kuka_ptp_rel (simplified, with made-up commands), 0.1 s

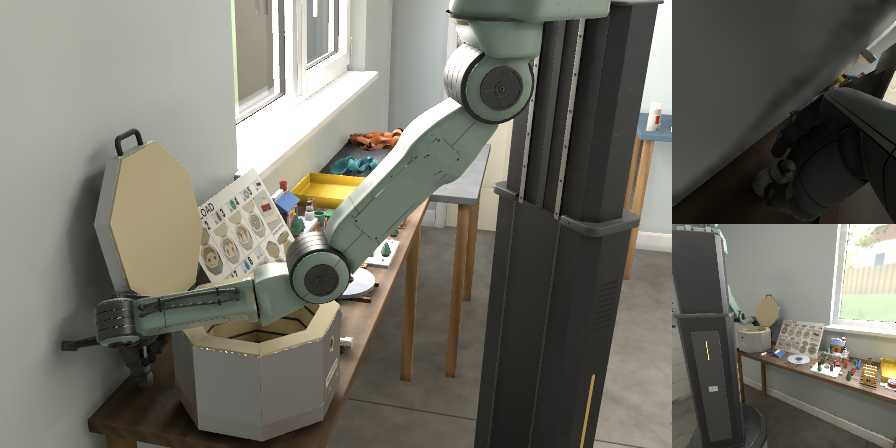R joints 19 36 47 -50 -92 96, 582 -360 45, -15 -19 -97, -40 -89 23, 30, tips 19 32 149, 31 81 150, 8 80 150, -13 49 80. Torso joints 651. Base. Camera 833 891 846, -44 -81 -38, -88 47 1

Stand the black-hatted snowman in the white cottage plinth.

GRIP(20.0)
SET_middle({middle_x 0.0, middle_y -1.0, middle_z 0.0})
